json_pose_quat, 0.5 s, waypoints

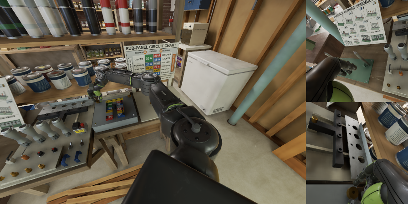R 663 -368 912, 0 3 -100, 96 29 0, 15, tips 12 26 124, 18 68 126, 6 45 70, -10 42 62, -22 41 56. L 574 138 1146, 0 0 -100, -100 0 0, 96, tips 15 12 123, 21 -106 124, 4 -106 125, -13 -107 122, -28 -104 102. Base. Head -61 40. Camera 65 -75 1357, 37 -67 -64, -88 -48 0
{"right": {"position": [0.663, -0.368, 0.912], "rotation": [0.010, -0.594, -0.804, -0.010], "gripper": 0.015, "thumb": [0.012, 0.026, 0.124], "index": [0.018, 0.068, 0.126], "middle": [0.006, 0.045, 0.070], "ring": [-0.010, 0.042, 0.062], "little": [-0.022, 0.041, 0.056]}, "left": {"position": [0.574, 0.138, 1.146], "rotation": [0.001, 0.708, -0.707, -0.001], "gripper": 0.096, "thumb": [0.015, 0.012, 0.123], "index": [0.021, -0.106, 0.124], "middle": [0.004, -0.106, 0.125], "ring": [-0.013, -0.107, 0.122], "little": [-0.028, -0.104, 0.102]}, "base": [0.000, 0.000, 0.000], "head": [-1.066, 0.697]}

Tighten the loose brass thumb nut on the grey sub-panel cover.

{"right": {"position": [0.663, -0.369, 0.911], "gripper": 0.000, "thumb": [0.009, 0.045, 0.123], "index": [0.024, 0.049, 0.123], "middle": [0.006, 0.045, 0.069]}}
